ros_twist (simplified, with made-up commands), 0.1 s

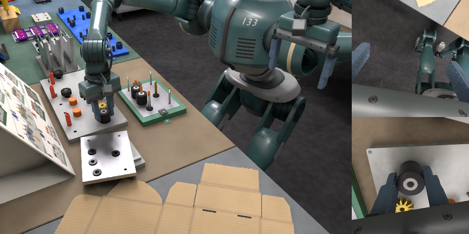R 531 -142 43, 0 0 -100, 100 -8 0, 35. L 308 319 284, 0 0 -100, 0 -100 0, 110. Base. Camera 970 606 657, -57 -57 -60, -71 70 0

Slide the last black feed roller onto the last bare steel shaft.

right_twist: {linear: {x: -0.043, y: 0.016, z: 0.094}, angular: {x: 0.00, y: 0.00, z: 0.00}}
right_gripper: {position: 0.000}
left_twist: {linear: {x: 0.000, y: 0.000, z: 0.000}, angular: {x: 0.00, y: 0.00, z: 0.00}}
left_gripper: {position: 0.110}
cmd_vel: {linear: {x: 0.000, y: 0.000}, angular: {z: 0.00}}
